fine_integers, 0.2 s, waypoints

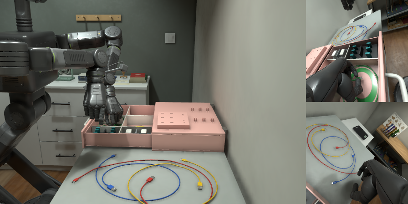R 399 -302 965, -4 20 -98, 17 -96 -20, 14, tips 17 27 106, 17 68 108, 6 44 74, -10 40 66, -21 39 60. L 370 -53 835, -11 -1 -99, -58 81 5, 1, tips 19 -34 107, 19 -55 109, 6 -45 63, -10 -43 56, -22 -41 51. Base. Camera 627 -1183 1324, -5 95 -31, 100 5 0
39870,-30178,96480,-29256,-2567,305,1403,1722,2672,10615,1727,6776,10759,627,4375,7382,-991,3991,6592,-2149,3918,5975,36953,-5335,83534,9349,-28856,-330,143,1890,-3369,10699,1850,-5494,10920,647,-4530,6292,-991,-4318,5588,-2181,-4148,5119,0,0,0

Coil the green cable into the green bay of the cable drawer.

39849,-30162,96504,-29255,-2573,303,1370,1717,2668,10614,1677,6771,10746,627,4380,7397,-992,3994,6606,-2087,3886,5926,36989,-5244,82420,9189,-30010,-790,0,1840,-4466,10094,2096,-4357,10180,647,-4453,6258,-1002,-4343,5568,-2114,-4059,5191,1,11,2
